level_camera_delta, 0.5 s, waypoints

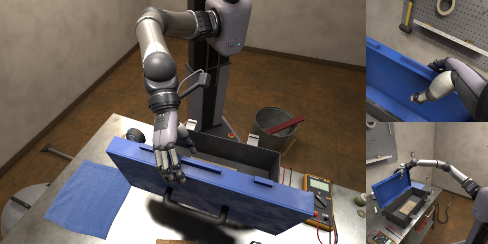R -4 376 217, 42 84 -33, -33 -20 -92, 68, tips 12 -1 104, 18 81 105, 3 79 105, -10 80 102. Camera 693, -2 75 66, 100 3 0

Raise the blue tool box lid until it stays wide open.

R492519472488505524499t500501500i500498500m500501500r500499500
